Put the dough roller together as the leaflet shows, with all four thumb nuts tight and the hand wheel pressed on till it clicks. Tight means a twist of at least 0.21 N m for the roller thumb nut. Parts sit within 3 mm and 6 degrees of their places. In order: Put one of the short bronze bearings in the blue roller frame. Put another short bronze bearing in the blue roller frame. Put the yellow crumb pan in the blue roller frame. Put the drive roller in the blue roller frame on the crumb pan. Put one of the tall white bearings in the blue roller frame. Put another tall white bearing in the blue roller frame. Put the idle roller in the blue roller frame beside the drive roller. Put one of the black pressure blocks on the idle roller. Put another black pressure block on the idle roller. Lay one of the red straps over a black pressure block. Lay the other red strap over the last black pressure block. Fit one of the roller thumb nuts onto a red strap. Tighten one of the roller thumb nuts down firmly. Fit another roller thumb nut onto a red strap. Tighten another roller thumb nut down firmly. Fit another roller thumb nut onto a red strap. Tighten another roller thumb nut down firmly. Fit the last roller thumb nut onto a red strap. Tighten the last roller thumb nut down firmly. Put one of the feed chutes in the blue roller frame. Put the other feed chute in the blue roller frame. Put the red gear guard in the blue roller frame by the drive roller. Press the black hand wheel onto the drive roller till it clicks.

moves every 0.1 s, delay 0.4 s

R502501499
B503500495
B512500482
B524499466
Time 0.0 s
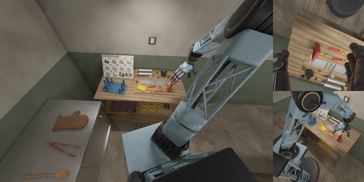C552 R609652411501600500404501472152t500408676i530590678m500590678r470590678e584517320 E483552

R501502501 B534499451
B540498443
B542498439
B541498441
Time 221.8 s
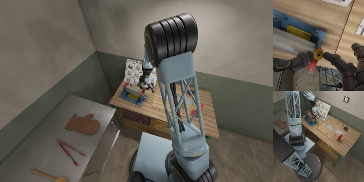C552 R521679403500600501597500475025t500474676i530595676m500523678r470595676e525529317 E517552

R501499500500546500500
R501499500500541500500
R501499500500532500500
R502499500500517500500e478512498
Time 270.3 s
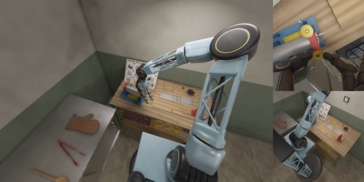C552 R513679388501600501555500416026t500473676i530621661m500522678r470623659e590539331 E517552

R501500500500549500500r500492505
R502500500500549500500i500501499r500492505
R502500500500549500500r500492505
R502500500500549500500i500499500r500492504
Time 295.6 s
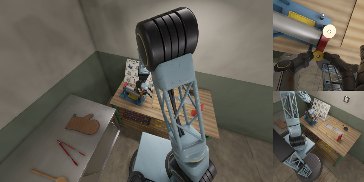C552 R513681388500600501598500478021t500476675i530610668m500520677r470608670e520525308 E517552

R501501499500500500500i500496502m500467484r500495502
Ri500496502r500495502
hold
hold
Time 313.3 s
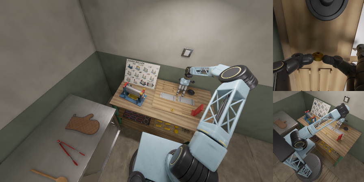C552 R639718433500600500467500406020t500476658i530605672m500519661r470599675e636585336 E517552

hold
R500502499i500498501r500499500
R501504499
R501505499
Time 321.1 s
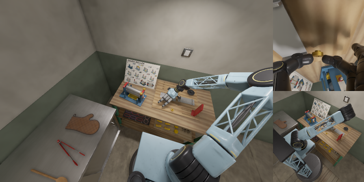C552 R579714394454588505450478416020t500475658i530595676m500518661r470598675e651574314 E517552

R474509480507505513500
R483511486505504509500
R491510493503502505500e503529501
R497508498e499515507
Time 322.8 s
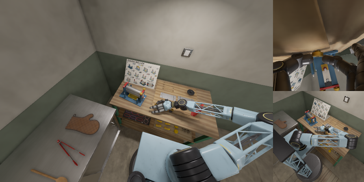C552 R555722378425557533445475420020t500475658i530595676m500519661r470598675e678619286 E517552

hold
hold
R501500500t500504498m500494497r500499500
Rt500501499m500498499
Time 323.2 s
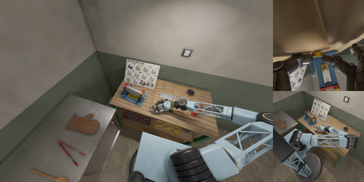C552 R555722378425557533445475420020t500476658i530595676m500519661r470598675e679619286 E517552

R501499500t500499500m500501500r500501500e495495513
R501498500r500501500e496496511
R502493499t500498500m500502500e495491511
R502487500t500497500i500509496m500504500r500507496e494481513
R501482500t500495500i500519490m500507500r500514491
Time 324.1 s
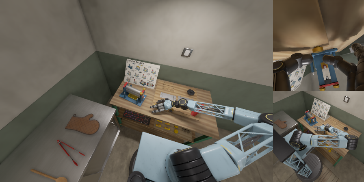C552 R555719378425557533445475420022t500474658i530595676m500520661r470599675e679617284 E517552

Rr500506495
Ri500502498
hold
hold
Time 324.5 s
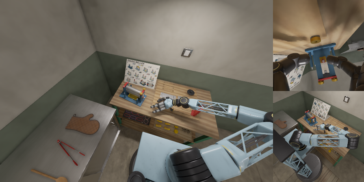C552 R555712378425558533445475420039t500467658i530619662m500530660r470618662e679612283 E517552

Rt500494507i500503497m500507507
Rt500478517m500525517
Rt500457519m500545518
Rt500451511m500549509
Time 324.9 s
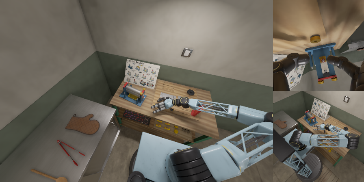C552 R555711378425557533445475420041t500466658i530623659m500531660r470624657e679612283 E517552

Rt500466503m500532501
Rt500481498m500515499
Rt500492498
Rm500501500
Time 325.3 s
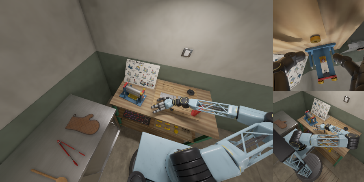C552 R555711378425557533445475420088t500446674i530622659m500557677r470624657e679612283 E517552

Rt500499499i500502498m500498500
R501497500499499498500t500504500m500494500
R501492501498497495500t500507500m500492500
R500489501497494491500t500510499i500503497m500491499
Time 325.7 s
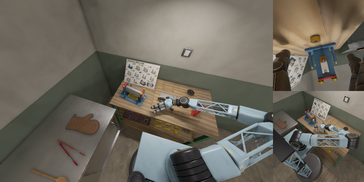C552 R555711378425557533445475420152t500410677i530622659m500591678r470624657e679612283 E517552

R500489501496492487500t500510499m500490499e466436544
R500489501495492485500t500509499m500490499e460435545
R500488501495491483500t500507500m500490500e454434544
R500486501496490481500t500506500m500490500e448435543
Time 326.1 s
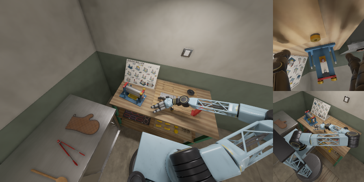C552 R555710378427560531446476419149t500413677i530621660m500584679r470624657e677606286 E517552

R499485501496489480500t500506500m500489500e446440540
R499492500496488478500t500507500m500489500e443449543
R499506500496487476500t500508499m500489500e439462550
R499516501497486474500t500508499m500489500e438476554
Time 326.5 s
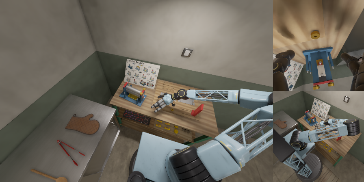C552 R555705378436574520451480415126t500423676i530621660m500573678r470624657e665583298 E517552

R499519501498486472500t500508500m500489500e440488555
R499517501500487473500t500509500m500488500e445498552
R499515501500491480500t500509500m500488500
R499513500500495489500t500510500m500488500e459497531
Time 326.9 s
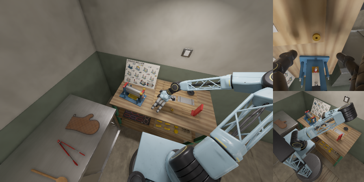C552 R555703378463593505463490408103t500431676i530621660m500558678r470624657e647564311 E517552

R501509499500498495500t500509500m500489500
R501505499t500509500m500495500
R502503500t500510500m500495500
Rt500511500
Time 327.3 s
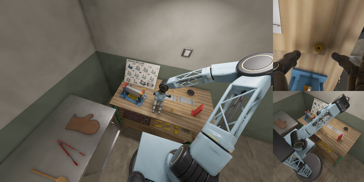C552 R555710378496600500478499402080t500441676i530621660m500544678r470624657e630562327 E517552

Rt500512500
Rt500501500
Rt500502499i500502498m500494499r500498502
Rt500502500i500504496m500500501r500501500
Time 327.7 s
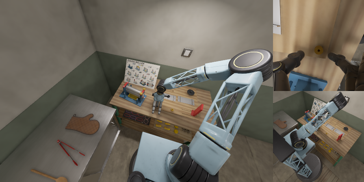C552 R555712378500600500480500402060t500451676i530621660m500535678r470624657e625561330 E517552

Rt500505500i500504496m500501500
hold
R500503499t500501500
R500505499t500502500i500504497m500495499r500498502
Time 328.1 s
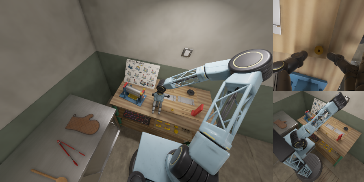C552 R555712378500600500480500402050t500459676i530621660m500532678r470624657e625561330 E517552

R500506499t500501500i500505496m500501500r500499500
R500506499m500499500
R500507499t500502500m500503500r500501499
R501507500r500503497
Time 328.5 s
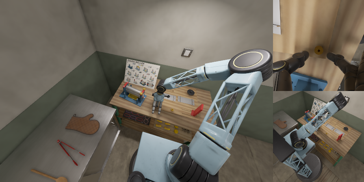C552 R555712378500600500480500402046t500463676i530620661m500532678r470625657e625561331 E517552

R501507500r500503497
R501506499r500505496
R501506499
R501506500r500505496
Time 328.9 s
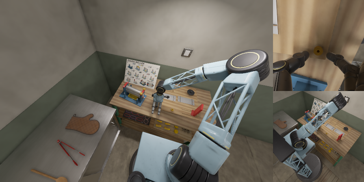C552 R554715378500600500480500402044t500464676i530623658m500531678r470620661e625562332 E517552

R501506500r500503497
R501507500r500501499
R501507499
R501506499
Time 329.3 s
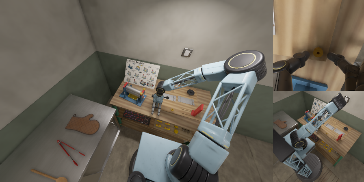C552 R554717378500600500480500402045t500465676i530623658m500533678r470622659e624564333 E517552

R501506499
R501500499
Rm500500501
R501501500
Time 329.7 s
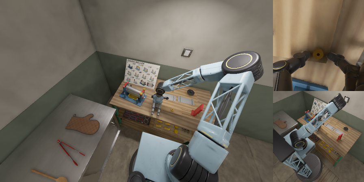C552 R554719378500600500480500402045t500465676i530623658m500533678r470625657e624566335 E517552

hold
hold
Rm500499500
Rt500501500m500498500
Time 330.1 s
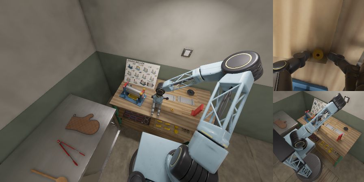C552 R554720378501600500480500402045t500465676i530623658m500533678r470625657e623565335 E517552

Rt500504500m500495500
Rt500505500m500494500
Rm500495500
Rt500505500m500495500
Rt500505500m500495500
Rm500495500
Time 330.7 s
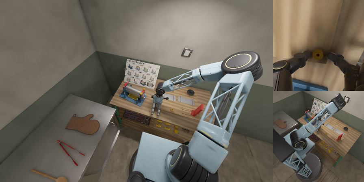C552 R554720378500600500480500402042t500466676i530623658m500532678r470625657e624566335 E517552

Rt500505500m500495500
Rt500499500m500495500
Rt500502499i500501499m500495498r500499501
Rt500506498i500498502m500490496r500495504
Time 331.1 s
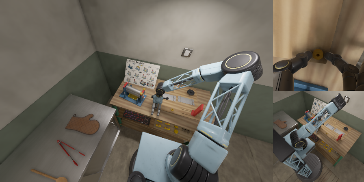C552 R554720378500600500480500402029t500472676i530623658m500525678r470625657e624566335 E517552

Rt500510497i500493506m500486495r500493506
R501500500t500510497i500491507r500493506
R501495500t500510497i500490507r500492506
R501487500i500493505r500492506
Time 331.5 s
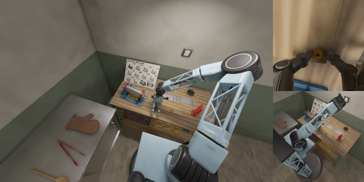C552 R554720378500600500480500402026t500473676i530623659m500522678r470624657e624566335 E517552

R501474500i500492505r500492506
R502462500i500492505m500486495r500492505e494478488
R501450500i500492505r500493504e495473482
R501442500499499500500i500494504r500496502e495470478
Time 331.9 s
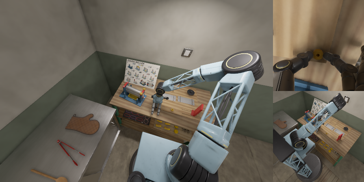C552 R554719378500600500480500402024t500474675i530612667m500521678r470615665e623565334 E517552

R492440500499496500500i500495502r500495503e490472481
R480443502499492500500i500498501r500494503e485478490
R464454504500490500500e476487506
R450466506500490500500i500497501
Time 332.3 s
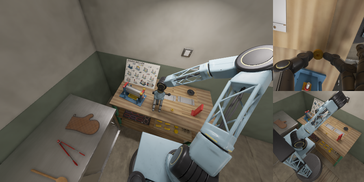C552 R554700378501600500480500402024t500474675i530603673m500521678r470605671e624555326 E517552

R443477510499491500500i500498501r500496501
R441483517499491500500
R443487525500491501500i500497501r500497501
R446488531500491501500i500498501e457523544
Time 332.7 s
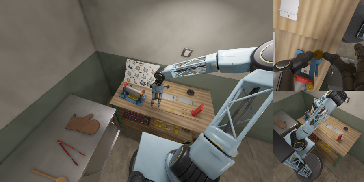C552 R543678379501600500492501400024t500474675i530601674m500521678r470599675e622544317 E517552

R450489536500491501500e456527544
R452491540501491500500i500498500e453528542
R454492543501490500500
R455493545501490501500
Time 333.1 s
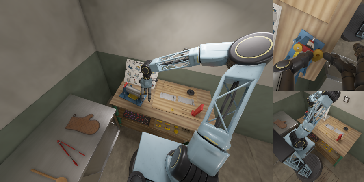C552 R521671386501600500504500400024t500474675i530598675m500521678r470595676e608545329 E517552

R457495546501490501500
R458499545502489500500
R461507541502490500500e443539530
R467515535502492500500e448541526
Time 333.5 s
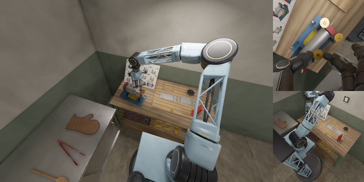C552 R499666403501600499518499402024t500474675i530594676m500521678r470595676e594556344 E517552

R481520523501495500500e461533518
R493520510502497501500
R501515502
R504508500
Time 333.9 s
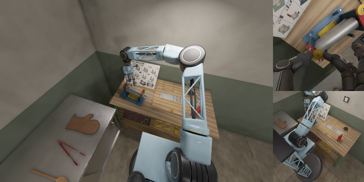C552 R479667424501600499534498406024t500474675i530594676m500521678r470595676e576569356 E517552

R502503500
hold
R502500499500500500500
hold
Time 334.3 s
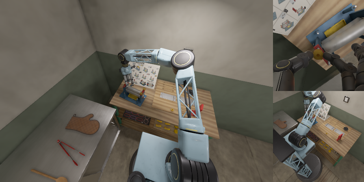C552 R475674429501600500538500407024t500474675i530594676m500521678r470595676e569577360 E517552

hold
Re479500501
R501501499e472490497
Re469486495
Re468486494
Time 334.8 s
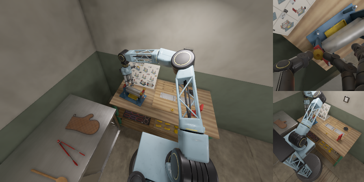C552 R475674429501600500538500407024t500474675i530594676m500521678r470595676e569577360 E517552

Re468488494
Re467490494
Re467491494
Re467493494
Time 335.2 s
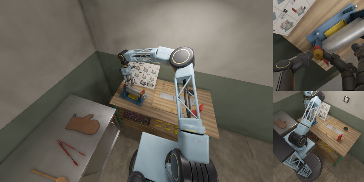C552 R475674429501600500538500407024t500474675i530594676m500521678r470595676e565571358 E517552

Re467495495
Re467496495
Re467497495
Re467499495
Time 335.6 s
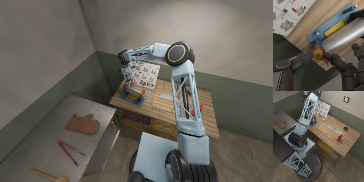C552 R475674429501600500538500407024t500474675i530594676m500521678r470595676e557562353 E517552

Re467500495
Re467501495
Re468502496
Re468503496
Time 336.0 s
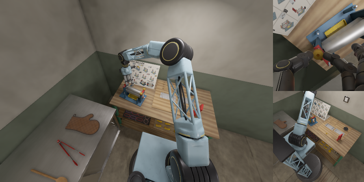C552 R475674429501600500538500407024t500474675i530594676m500521678r470595676e549556348 E517552

Re467504495
Re467505495
Re468506495
Re469507496
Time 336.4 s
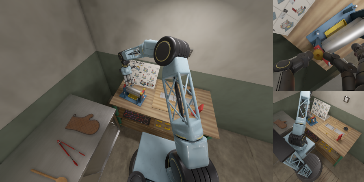C552 R475674429501600500538500407024t500474675i530594676m500521678r470595676e540551344 E517552

hold
hold
hold
hold
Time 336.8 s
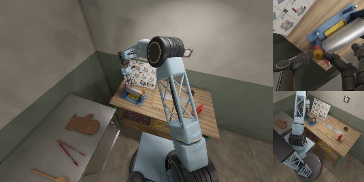C552 R475674429501600500538500407024t500474675i530594676m500521678r470595676e531549340 E517552

hold
hold
R502501499500502500500
R501501499500505500500e492511507
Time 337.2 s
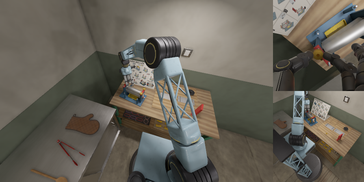C552 R475674429501600500538500407024t500474675i530594676m500521678r470595676e528548338 E517552

R501502499501508500500e493511507
R502503500501511500500
R501503499501511500500
R500502499500510500500
R501502499500507500500
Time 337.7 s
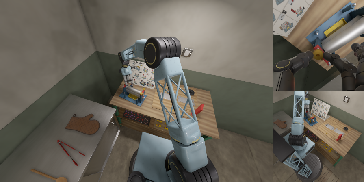C552 R475674429501600501533500406024t500474675i530594676m500521678r470595676e529549339 E517552

R502503500501505500500
R502504499
R501505499
R501506500
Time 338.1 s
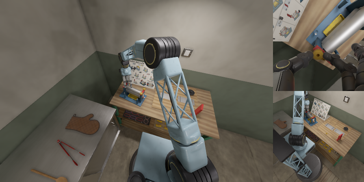C552 R475675428501600501518501402024t500474675i530594676m500521678r470595676e528548338 E517552

R502506500499500500500
R502505499
R502504499499500501500
R501503499
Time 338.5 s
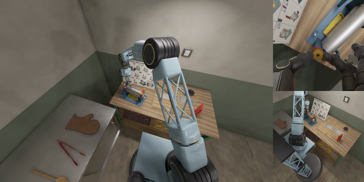C552 R475677428501600502515502401024t500474675i530594676m500521678r470595676e527549338 E517552

Rt500510497m500487496
hold
hold
R502502499500502500500
